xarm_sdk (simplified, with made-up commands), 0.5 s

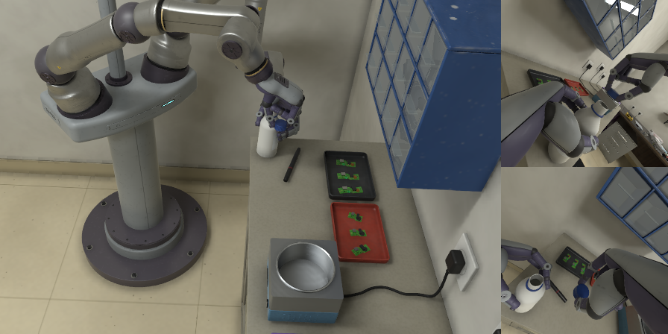R 654 66 174, 2 -4 -100, 72 69 -1, 3, tips 15 31 136, 24 68 138, 5 32 79, -11 28 70. L 580 106 94, 31 -92 -22, -95 -32 1, 46, tips 18 -20 137, 25 -81 138, 5 -84 138, -15 -83 134. Camera 1283 -655 952, -51 50 -70, 67 74 5
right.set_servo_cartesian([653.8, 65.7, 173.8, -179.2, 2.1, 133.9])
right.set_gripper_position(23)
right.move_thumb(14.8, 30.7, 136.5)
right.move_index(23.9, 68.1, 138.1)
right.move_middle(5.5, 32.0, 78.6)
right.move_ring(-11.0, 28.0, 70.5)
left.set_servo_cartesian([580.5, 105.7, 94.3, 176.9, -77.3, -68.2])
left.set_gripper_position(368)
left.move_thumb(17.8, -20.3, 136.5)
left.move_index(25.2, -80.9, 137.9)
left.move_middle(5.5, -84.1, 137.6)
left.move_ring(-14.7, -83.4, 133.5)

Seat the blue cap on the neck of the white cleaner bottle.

right.set_servo_cartesian([607.7, 95.5, 189.2, -179.3, 1.0, 153.9])
right.set_gripper_position(0)
right.move_thumb(20.9, 56.1, 128.0)
right.move_index(21.9, 42.5, 126.6)
right.move_middle(5.5, 32.1, 78.6)
right.move_ring(-10.9, 27.8, 70.8)
left.set_servo_cartesian([580.2, 105.9, 91.6, 175.7, -77.1, -67.0])
left.set_gripper_position(247)
left.move_thumb(17.6, -48.3, 129.0)
left.move_index(24.2, -63.3, 133.9)
left.move_middle(5.5, -77.8, 135.6)
left.move_ring(-14.8, -80.1, 133.2)
